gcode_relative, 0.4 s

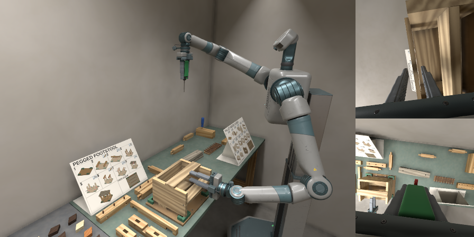R 675 -91 663, 1 1 -100, -37 -93 -1, 42. L 503 358 179, 94 -34 0, 0 0 -100, 34. Base. Camera 307 1312 823, 27 -91 -31, -96 -29 1

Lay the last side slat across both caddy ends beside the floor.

T1 G91 G1 X0.4 Y0.0 Z-0.2 A0.0 B0.0 C0.0 S31.5
T2 G91 G1 X32.0 Y-10.9 Z-0.1
